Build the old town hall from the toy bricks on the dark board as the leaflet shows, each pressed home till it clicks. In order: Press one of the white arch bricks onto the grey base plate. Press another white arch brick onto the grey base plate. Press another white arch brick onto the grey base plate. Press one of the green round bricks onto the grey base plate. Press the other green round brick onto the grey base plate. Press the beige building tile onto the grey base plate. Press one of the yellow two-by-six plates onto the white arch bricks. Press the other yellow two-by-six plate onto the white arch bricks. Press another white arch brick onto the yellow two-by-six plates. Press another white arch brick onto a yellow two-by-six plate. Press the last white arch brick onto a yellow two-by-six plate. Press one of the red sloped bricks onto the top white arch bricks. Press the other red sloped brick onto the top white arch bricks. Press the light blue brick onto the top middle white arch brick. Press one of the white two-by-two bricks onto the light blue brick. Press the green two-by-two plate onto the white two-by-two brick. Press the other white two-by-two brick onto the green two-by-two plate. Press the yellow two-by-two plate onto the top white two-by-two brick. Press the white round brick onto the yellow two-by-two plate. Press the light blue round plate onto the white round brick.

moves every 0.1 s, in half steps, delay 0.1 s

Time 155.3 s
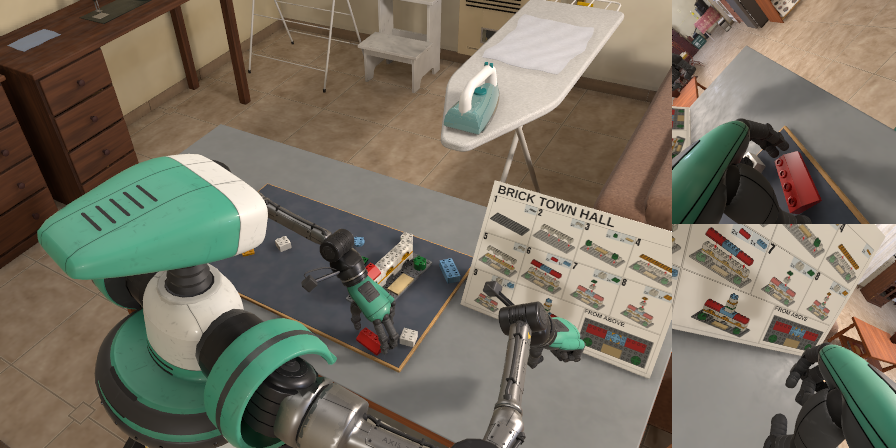C540 R580761453500600500588500547019t517523606i517570608m506543574r490540566l479539560e525707363 L494777488500600500432500573075t515498624i524408626m507408625r490460566l478461559e407711547

Lt500488500i500511500m500512500
Lt500488500i500511500m500512500
Lt500498500i499500500m500501500
Lt501489500i499502500m500503499r500500498l500500499
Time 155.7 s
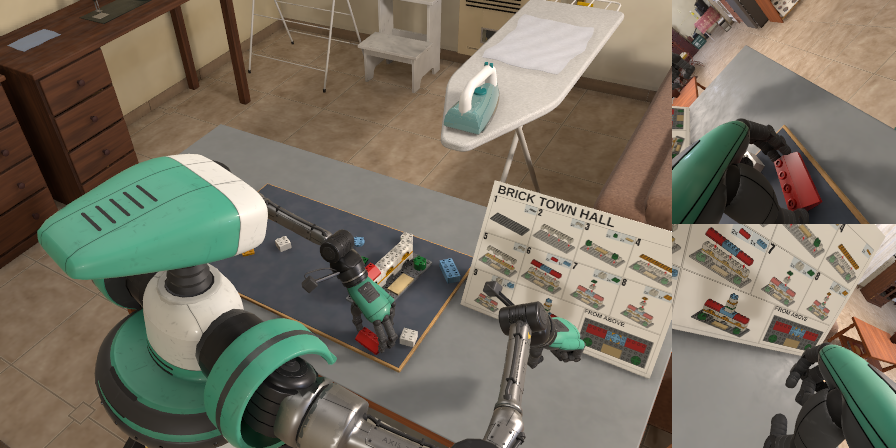C540 R580761453500600500588500547019t517523606i517570608m506543574r490540566l479539560e525707363 L494777488500600500432500573060t515492624i524417626m507417626r490460566l478461559e407711547

Lt501481498i499505499m499506498r500500497l501500497
Lt501479498i499508499m499509498
L500496500t501479497i499511499m500512498r500500497l501499497
L501484504500496500500r500500497
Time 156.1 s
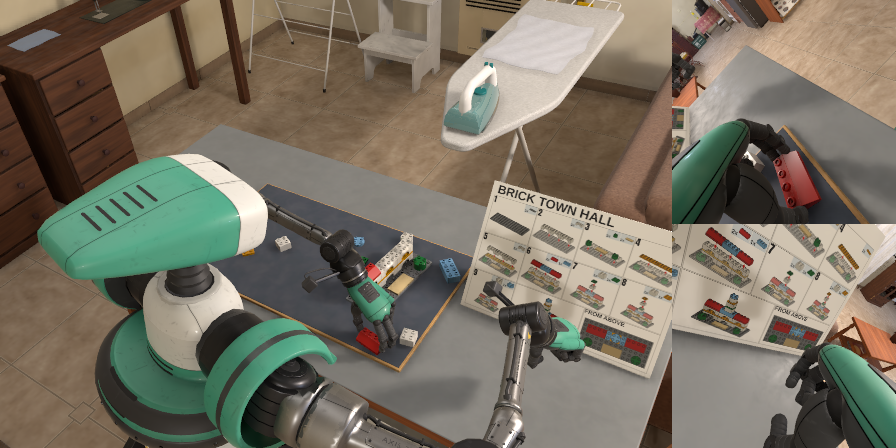C540 R580761453500600500588500547019t517523606i517570608m506543574r490540566l479539560e525707363 L494777488500600500432500573059t515489624i523415625m506416625r490460563l479461557e407711547

L504468514500488500500l500500498
L510454535500472500500r500500497l500500498
L517446555500458500500e478464512
L521440569500448500500t500479497r500499497l500499498
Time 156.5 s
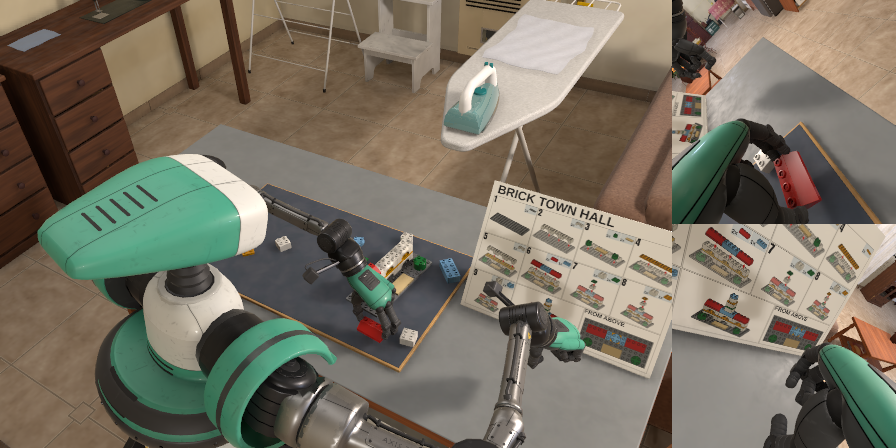C540 R580761453500600500588500547019t517523606i517570608m506543574r490540566l479539560e525707363 L495770493500600500422500563058t515489624i523416625m507416625r490460560l479460554e405708548

L522438573500444500500
L523438574500442500500
L525444577500440500500r500499498l500499498
L526458581500436500500
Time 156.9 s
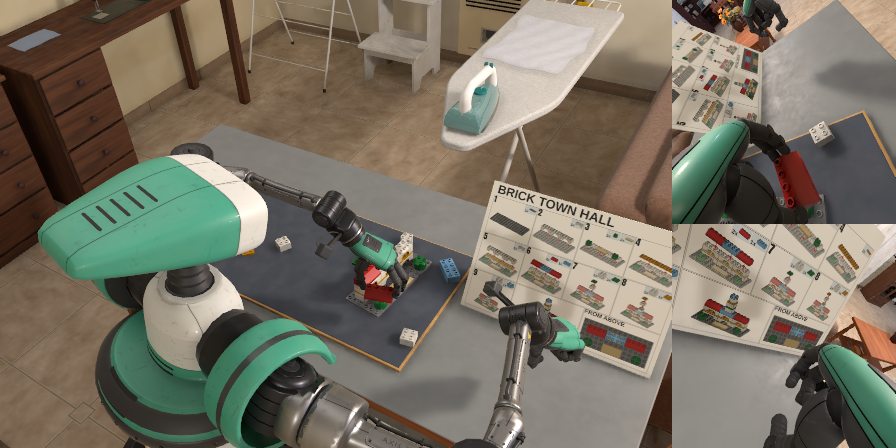C540 R580761453500600500588500547019t517523606i517570608m506543574r490540566l479539560e525708363 L500757508500600500404500526058t514489624i523416625m507416625r490459557l478459552e400701550

L526474585502432501500
L528490588502432501500r499498499e515488498
L529500588502432499500e522492496
L528512588502430499500e531502493
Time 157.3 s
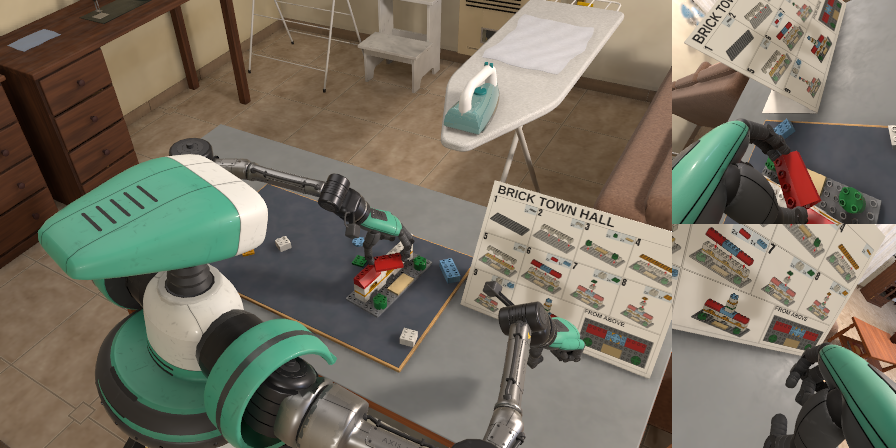C540 R580761453500600500588500547019t517523606i517570608m506543574r490540566l479539560e525708363 L506753527500600500403500478058t514489624i523416625m507416625r490457556l478458551e400699550

L526520585500432500500e538508491
L524524580500438500500e541510489
L521524569502446501500e541510488
L515524548502460501500
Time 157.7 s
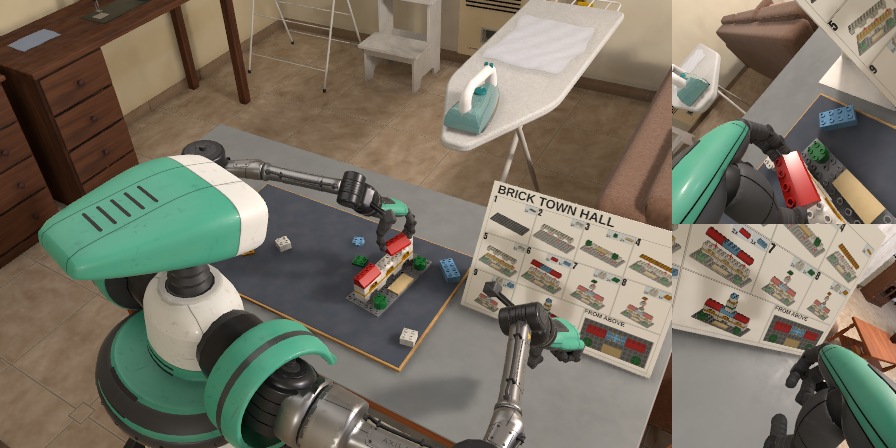C540 R580761453500600500588500547019t517523606i517570608m506543574r490540566l479539560e525708363 L511756544500600500423501436058t514489624i523416625m507416625r489457556l478458550e407699549

L508526528502476501500
L503518511502490501500
L501506504
hold
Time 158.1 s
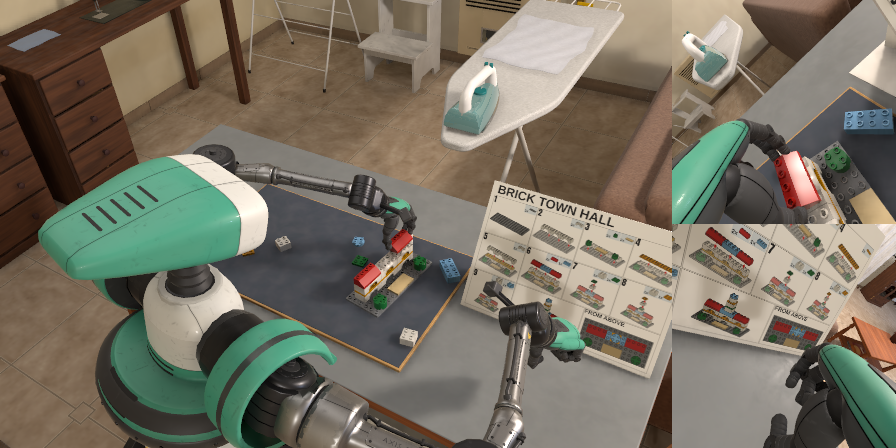C540 R580761453500600500588500547019t517523606i517570608m506543574r490540566l479539560e525708363 L513760550500600501434501424058t514489624i523416625m507416625r489457556l478458550e412702547

hold
L501508498
L500514500498502501500
L500514500
L500510500
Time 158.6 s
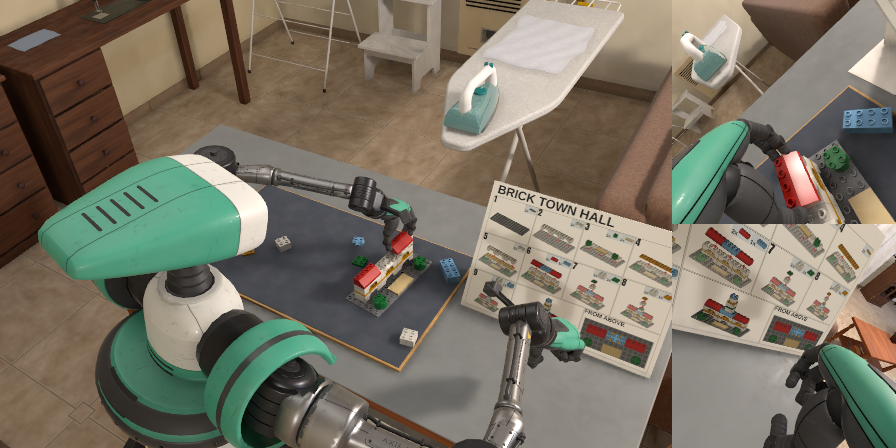C540 R580761453500600500588500547019t517523606i517570608m506543574r490540566l479539560e525708363 L513762550500600501434500425058t514489624i523416625m507416625r489457556l478458550e412702547

L498508499
L498506499
L500504500
hold
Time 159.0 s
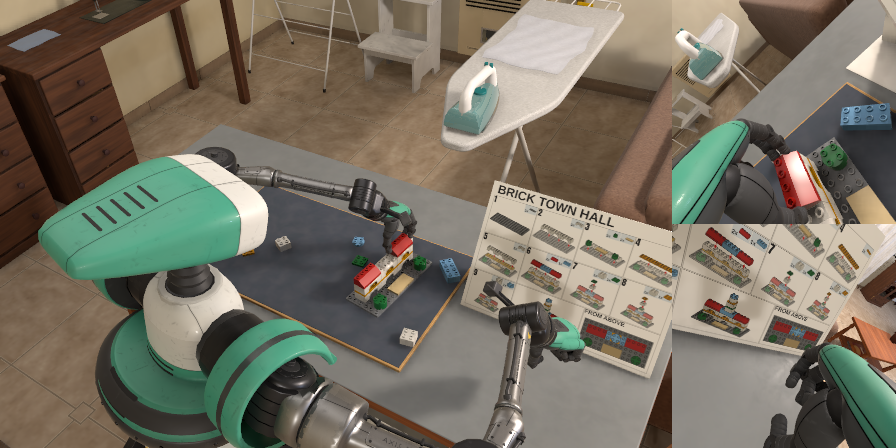C540 R580761453500600500588500547019t517523606i517570608m506543574r490540566l479539560e525708363 L513763550499600500434500425058t514489624i523416625m507416625r489457556l478458550e412703547

hold
hold
L499500502498500499500
hold
hold
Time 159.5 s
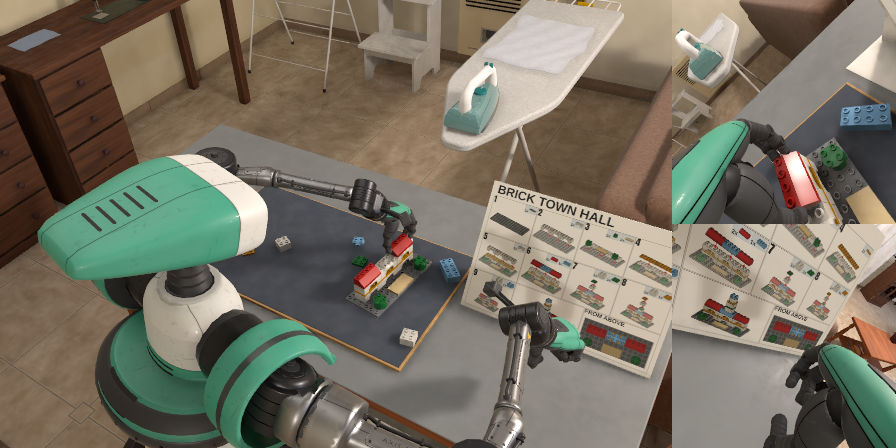C540 R580761453500600500588500547019t517523606i517570608m506543574r490540566l479539560e525708363 L513763550500600500434500425058t514490624i523416625m507416625r489457556l478458550e412703547

hold
L498504499t502470495i500515499m499516497
L500510500502500501500t503466493i500517498m499518496
L500516500503500503500t503465493m499519496
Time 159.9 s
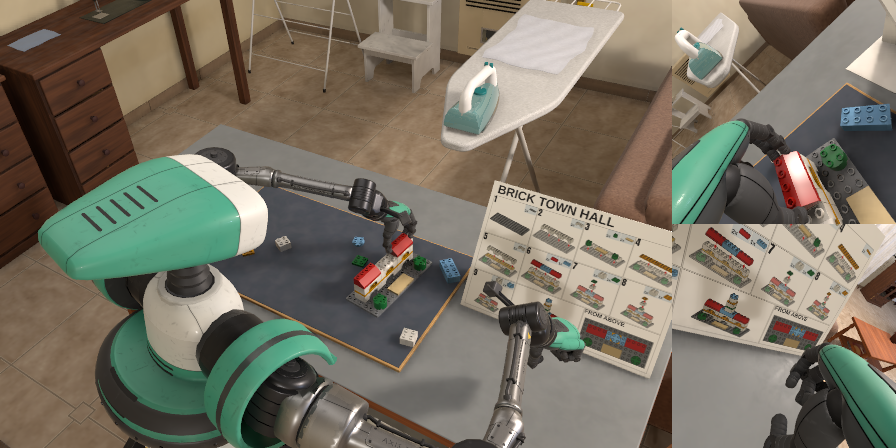C540 R580761453500600500588500547019t517523606i517570608m506543574r490540566l479539560e525708363 L513764550500600500434500425058t514489624i524416625m506417625r489457556l478458550e412703547

L501518498503500505500
L501524498503500505500t503465492m499518496
L501530498503500505500
L501532498
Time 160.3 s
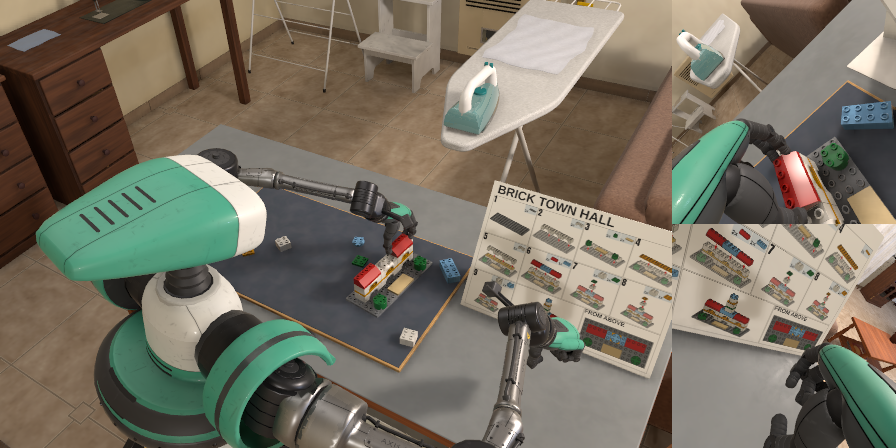C540 R579761453500600500588500547019t517523606i517570608m506543574r490540566l479539560e525708363 L513765550498600503434501425057t514490624i524417625m506417625r489457556l478458550e414704546

L498530499i498517498
L498532499
L498536499499502504500
L498538499
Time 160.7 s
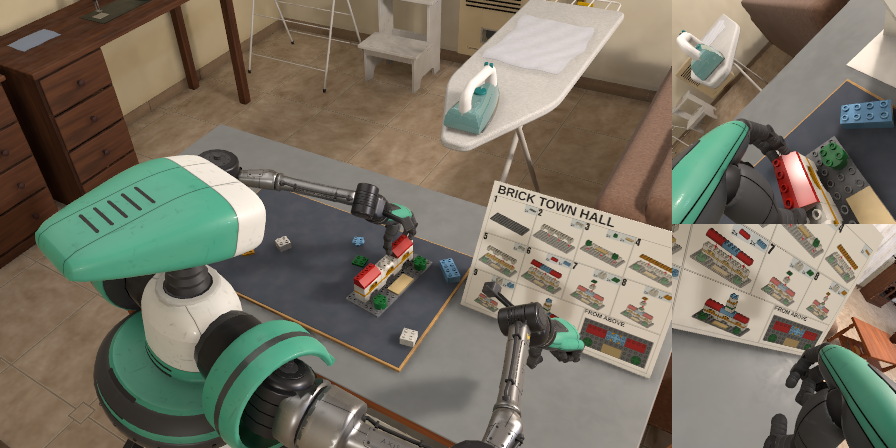C540 R579761453500600500588500547019t517523606i517570608m506543574r490540566l479539560e525708363 L513765550498600503434501425057t513490624i523417625m505418625r489457556l478458550e414704546

hold
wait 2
L496520501499500502500t502482499i500508500m500509499
L494506500500500500500t500499500i500500501m500500501
L496504501t500501500i500499500m500499500
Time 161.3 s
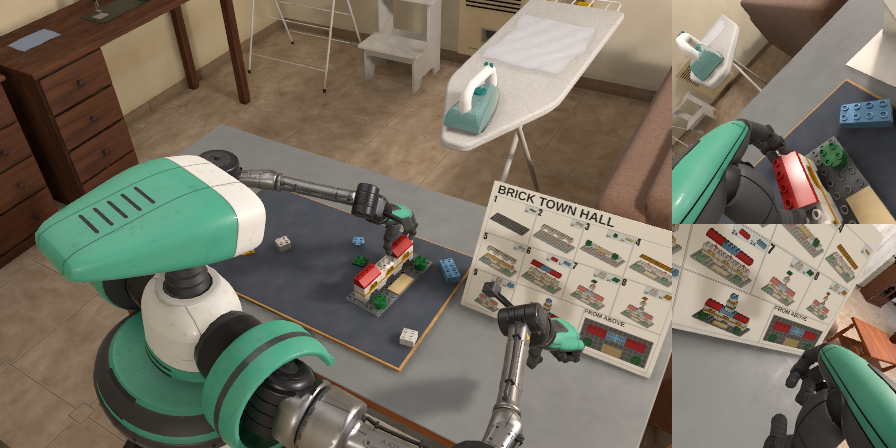C540 R579761453500600500588500547019t517523606i517570608m506543574r490540566l479539560e525708363 L513765550498600503434501425058t513490624i523417625m505417624r489457556l478458550e414704546

Lt500502500i500499500m500499500
Lt500502500i500499500m500499500
Lt500502500i500498500m500498500
L498502499t499504500i499496500m500497500
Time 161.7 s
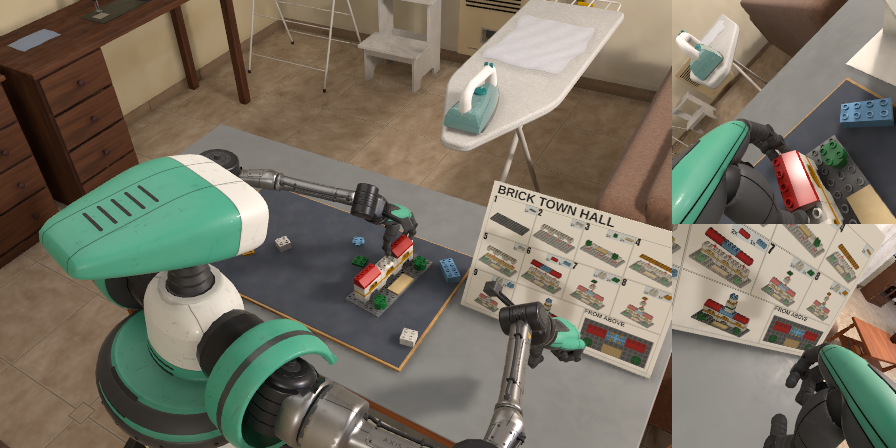C540 R580761453500600500588500547019t517523606i517570608m506543574r490540566l479539560e525708363 L513765550498600503434501425063t513493624i523415625m505415625r489457556l478458550e414704546

Lm500497500
Lt500502500i500499500m500499500
L500496500t501505500i500499500m500498500r500501502l500501501
L500486500i501498500m500497500r501504504l501502505
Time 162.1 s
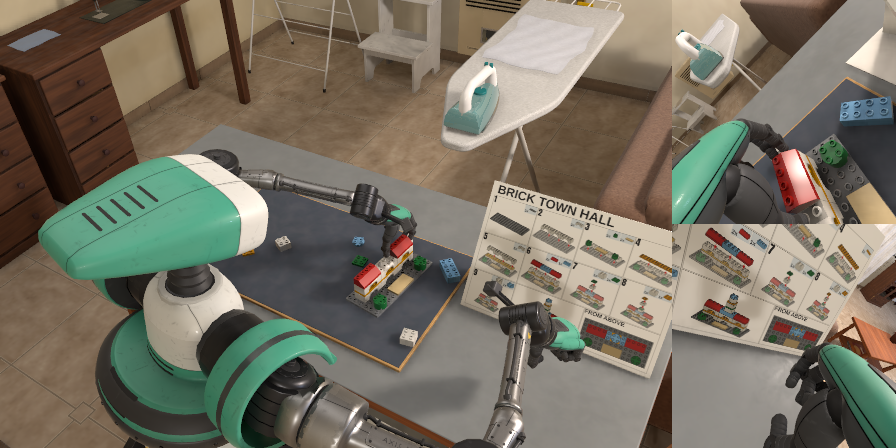C540 R580761453500600500588500547019t517523606i517570608m506543574r490540566l479539560e525708363 L513766550498600503434501425069t513495624i523411625m505412625r489457556l478458550e413704546

L502472499500502500500t502495500i501503500m501503500r501503510l501503509
L519462493499512498500t501487500i501510500m501510500
L538460486499524498500t501486500i500512500m501512500
L561482479498540499500t500496500i500502500m500501500
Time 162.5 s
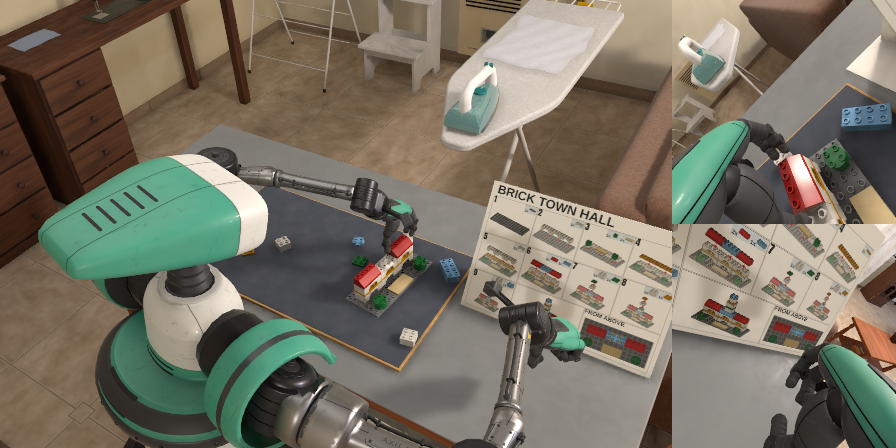C540 R580761453500600500588500547019t517523606i517570608m506543574r490540566l479539560e525708363 L514761550498600503431501427063t515493624i524415625m506415625r491460564l479461559e413703546

L577508473498550499500t501486499i499506499m500505499r499500499l500499499e549504477
L582532473496552499500t500497500i500504500m500504500r499500500l500499500e555516471
L579544474497550497500t500498500i500504500e557526465
L568546477499544498500t500494500i500504500m500503500
